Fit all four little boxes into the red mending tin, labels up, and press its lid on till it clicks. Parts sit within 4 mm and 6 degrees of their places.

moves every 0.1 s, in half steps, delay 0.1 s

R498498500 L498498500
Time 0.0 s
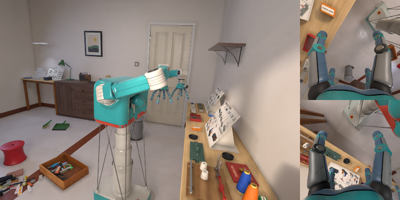C514 R520566520500600499538501592126t500427623i572500623m500572623r428500623e506520449 L570576596499600500462500407126t500573623i573500623m500427623r427500623e539535661

B501500503
B504500511
B508500524
R500498502 L499498504 B512501537
B515502547
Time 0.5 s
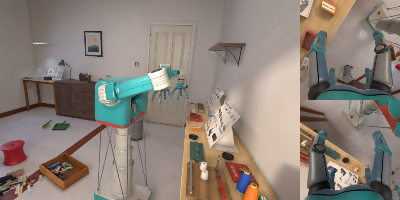C514 R522566521500600499535501594126t500427623i572500623m500572623r428500623e510521450 L569576599499600500465500406126t500573623i573500623m500427623r427500623e537535662

R501498502 B519504553
B522505559
L500498502 B524507560
B526509558
B527511556
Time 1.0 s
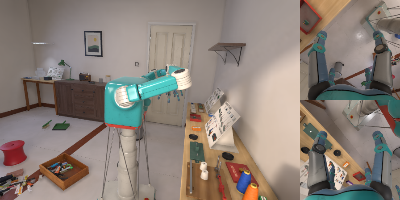C514 R537566535500600499509501600126t500427623i572500623m500572623r428500623e541521462 L560576623500600500492500400126t500573623i573500623m500427623r427500623e514535674

B527513556
R500498502 B527514555
B526517551
B524518546
B523520541
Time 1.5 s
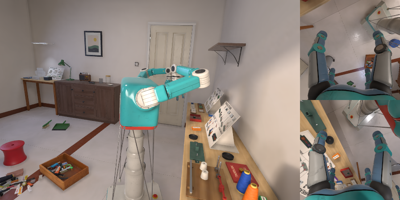C514 R549566553500600499481501598126t500427623i572500623m500572623r428500623e573521484 L547577644500600500520500402126t500573623i573500623m500427623r427500623e489535680

B522522532
B520523522
B516524514
L500496500 B512525502
B507527490
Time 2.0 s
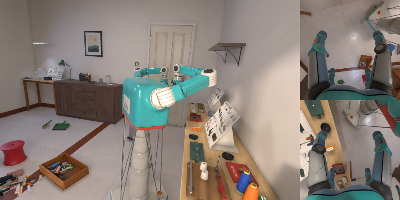C514 R554566564500600499465501594126t500427623i572500623m500572623r428500623e591521503 L538577654499600500535500406126t500573623i573500623m500427623r427500623e471535680

R497496497 L499496498
hold
hold
hold
hold
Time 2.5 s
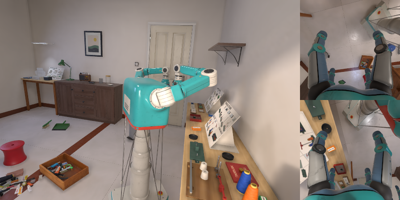C514 R556566564500600499467501594126t500427623i572500623m500572623r428500623e592520502 L541576654500600500534500406126t500573623i573500623m500427623r427500623e475535681

R507498479500498500500t500502500i499500500m500499500r501500500 B500500500
R514500456500494500500t500510500i490500500m500490500r510500500
R523504429500492500500t500512500i488500500m500488500r512500500
R533508411500490500500t500510499i489500499m500489499r511500499
R538514402500488500500t500507499i490500499m500490499r510500499
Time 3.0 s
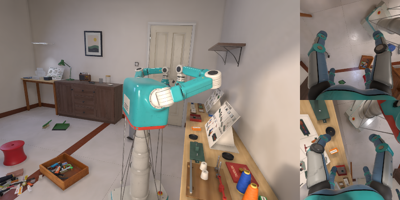C514 R560567552500600499463501593111t500438623i562500624m500562624r438500624e595522493 L541576653500600500533500406126t500573623i573500623m500427623r427500623e475535681

R536518400500488500500t500506500i489500500m500489500r511500500
R534520399500488500500t500505500i488500500m500488500r512500500
R535520397498488500500t500506500i488500500m500488500r512500500
R536520400498488500500t500507500i488500500m500488500r512500500
R536522400500488500500t500508500i488500500m500488500r512500500e472520376
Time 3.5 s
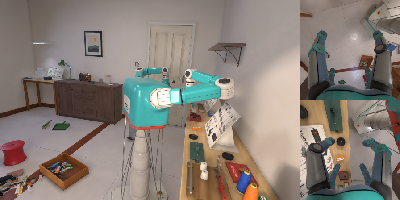C514 R571573525500600500452501588086t500447623i546500623m500546623r454500623e600530463 L541576653500600500533500406126t500573623i573500623m500427623r427500623e476535681

R537522398500488500500t500508500i488500500m500488500r512500500
R537520398498490500500t500509500i495500500m500495500r505500500
R536522400498490500500t500511500i495500500m500495500r505500500
R538522400500488500500i499500500m500499500r501500500
R537522398500488498500t500508498i485500496m500485496r515500496
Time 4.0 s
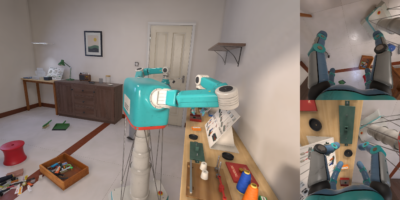C514 R582579498500600500443500582060t500461623i534500623m500534623r466500623e588535429 L542576654500600500533500406126t500573623i573500623m500427623r427500623e476535681

R537522396499488498500t500502500i499500500m500499500r501500500
R537522398499488498500t500507499i491500498m500491498r509500498
R538520398499488498500t500502501i505500501m500505501r495500501
R538520400498486500500t500501501i504500501m500504501r496500501
R536522400500486500500
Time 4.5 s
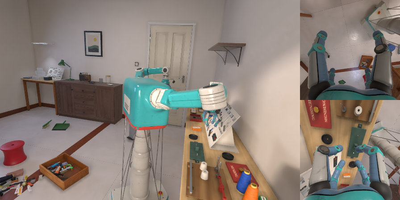C514 R593586470500600499434501576047t500469623i528500622m500528622r472500622e562530407 L541576653500600500533500406126t500573623i573500623m500427623r427500623e476535681

R537522398500488498500
R537522396499488498500
R537522398498488500500
R537522398498488500500
R537524398499488498500
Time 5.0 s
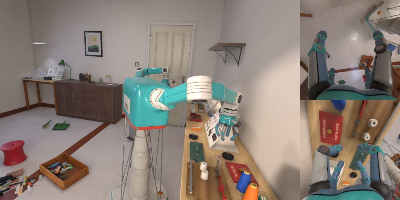C514 R604593443500600500426500568051t500468623i532500623m500532623r468500623e546523403 L541576653500600500533500406126t500573623i573500623m500427623r427500623e476535681

R534524399499488498500
R534522399498488500500
R536522400498488500500
R536524400498488500500
R534526401498488500500
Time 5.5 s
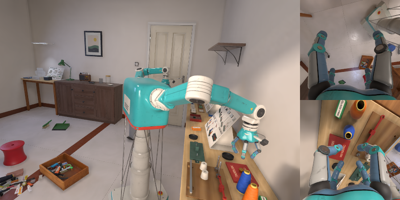C514 R614600416500600500419500559051t500468623i532500623m500532623r468500623e546523403 L541576654500600500533500406126t500573623i573500623m500427623r427500623e476535681

R533528403498488500500
R531528411498488500500
R522524431498490500500
R514516456
R507506479498498500500
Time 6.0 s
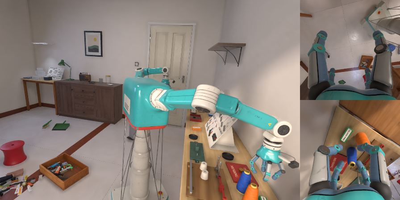C514 R623608394500600500414500551051t500468623i532500623m500532623r468500623e554532403 L541576653500600500533500406126t500573623i573500623m500427623r427500623e476535681

R501500494
R500498498
hold
hold
hold
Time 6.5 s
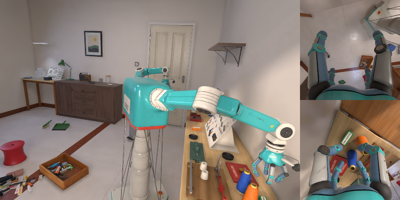C514 R624609392500600499414500550051t500468623i532500623m500532623r468500623e555533403 L541576654500600500533500406126t500573623i573500623m500427623r427500623e476535681

hold
R498496500
R498494500
hold
hold
